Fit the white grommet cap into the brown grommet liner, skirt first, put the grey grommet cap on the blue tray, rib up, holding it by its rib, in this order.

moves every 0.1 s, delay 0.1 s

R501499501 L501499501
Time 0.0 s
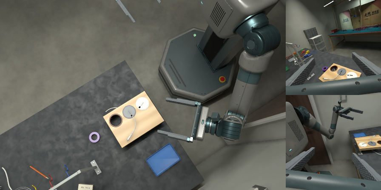C577 R501765403560540430420531449128e477798508 L516764288405522523526511596128e611825294

B502498504
B507493515
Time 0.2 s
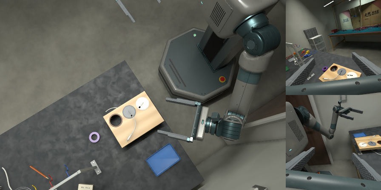C577 R501765403560540431420532449128e477798508 L516764288405522523526511596128e611825294

B515486530
B523479545
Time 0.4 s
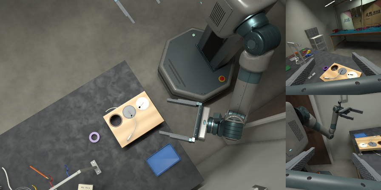C577 R500765401562540432421531447128e474798507 L518763287404521520523511597128e612825295

B530474557
B535470566
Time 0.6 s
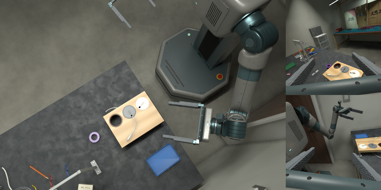C577 R494765396566540437425531442128e463798500 L521764283403521514516511598128e614825297

B538467573
B540466576
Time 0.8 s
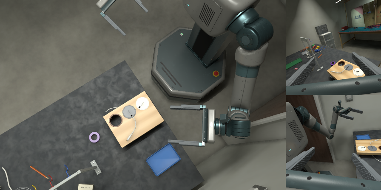C577 R487765388572540444431532435128e447798489 L525764278402522504506511599128e616825301

B539467576
B537469571
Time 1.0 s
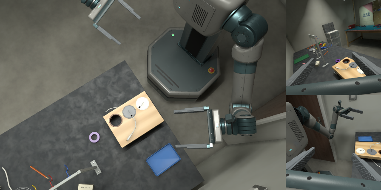C577 R481765378578540452439532427128e430798474 L530763273403522493495511599128e618825306

B533472564
B528476553
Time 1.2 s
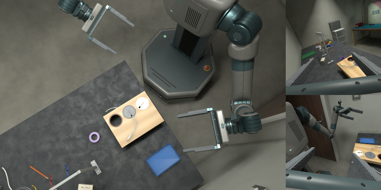C577 R476765369583540460447532421128e415798458 L536764269404522483485511598128e621825311

B520482541
B512488526
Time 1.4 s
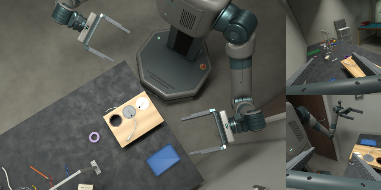C577 R473765361585540466453532418128e405798445 L540764266405522476478511597128e622825315

hold
hold
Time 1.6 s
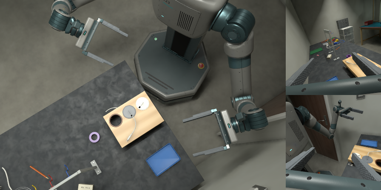C577 R472765358586540469456532416128e400798438 L542764265406522473475511596128e622825317

hold
hold
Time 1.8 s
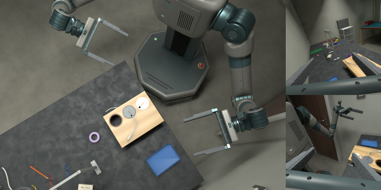C577 R473765359586540469455532416128e400798438 L543763266406522473475511596128e622825317

hold
hold
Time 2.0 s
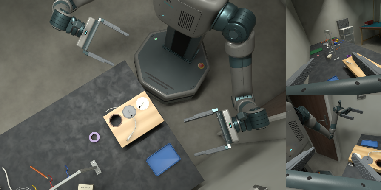C577 R473765358586540469455532416128e400798438 L543764266406522473475511596128e622825317

hold
hold
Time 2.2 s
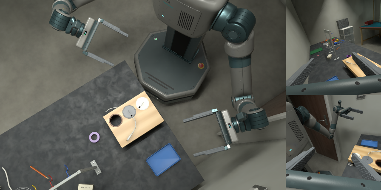C577 R472765358586540469455532416128e400798438 L542764265406522473475511596128e622825317

hold
hold
R502501498502501501496
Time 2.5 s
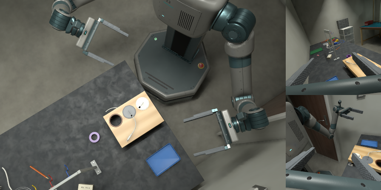C577 R473765358586540469455532416128e400798438 L542763266406522473475511596128e622825317

R504504495505502501485
R507508489509504503500
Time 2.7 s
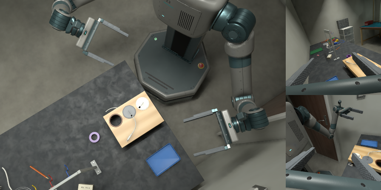C577 R473765358586540469455532417125e400798438 L542764266406522473475511596128e622825317

R510511484514506504486
R513515478518508506500
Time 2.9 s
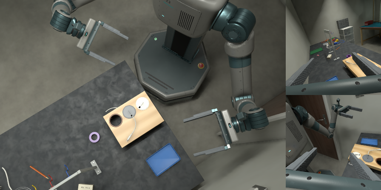C577 R473766357585542469453535419113e399797436 L542764266406522473475511596128e622825317

R515517475521509507486
R516518474522510507500
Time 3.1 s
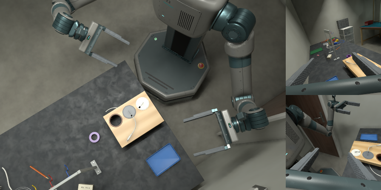C577 R475768354583548470449541424099e398794432 L542764266406522473475511596128e622825317

R516518474523510507486
R515518474522511507500
